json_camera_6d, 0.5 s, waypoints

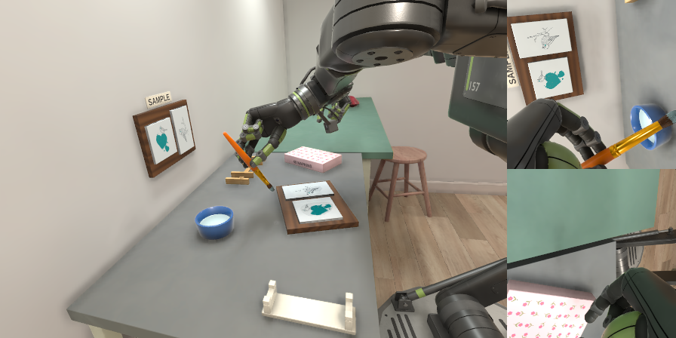R 229 -151 898, -53 81 -27, 79 58 21, 8, tips 15 30 125, 16 63 125, 7 44 75, -10 40 66, -22 39 59. L -7 -18 557, -46 82 -35, 76 16 -63, 8, tips 16 -35 125, 24 -57 126, 6 -58 125, -10 -43 56, -22 -42 51. Base. Camera 341, -11 -92 -38
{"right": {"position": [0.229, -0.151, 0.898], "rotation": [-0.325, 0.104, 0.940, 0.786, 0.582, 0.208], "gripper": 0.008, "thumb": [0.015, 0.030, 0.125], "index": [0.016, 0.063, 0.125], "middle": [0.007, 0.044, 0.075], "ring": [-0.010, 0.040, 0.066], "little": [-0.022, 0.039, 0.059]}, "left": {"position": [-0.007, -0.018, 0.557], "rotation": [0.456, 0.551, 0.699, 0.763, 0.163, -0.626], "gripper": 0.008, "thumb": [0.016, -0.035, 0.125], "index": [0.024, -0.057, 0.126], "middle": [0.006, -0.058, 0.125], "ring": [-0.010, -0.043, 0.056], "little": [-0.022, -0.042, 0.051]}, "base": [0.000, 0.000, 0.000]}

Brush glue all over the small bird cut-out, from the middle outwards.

{"right": {"position": [0.229, -0.151, 0.898], "rotation": [-0.325, 0.104, 0.940, 0.786, 0.582, 0.208], "gripper": 0.009, "thumb": [0.015, 0.030, 0.124], "index": [0.015, 0.064, 0.125], "middle": [0.006, 0.044, 0.075], "ring": [-0.010, 0.040, 0.066], "little": [-0.021, 0.039, 0.059]}, "left": {"position": [-0.115, 0.009, 0.521], "rotation": [0.455, 0.551, 0.699, 0.761, 0.167, -0.627], "gripper": 0.000, "thumb": [0.017, -0.052, 0.119], "index": [0.022, -0.048, 0.122], "middle": [0.006, -0.050, 0.121], "ring": [-0.010, -0.043, 0.056], "little": [-0.022, -0.042, 0.051]}, "base": [0.000, 0.000, 0.000]}
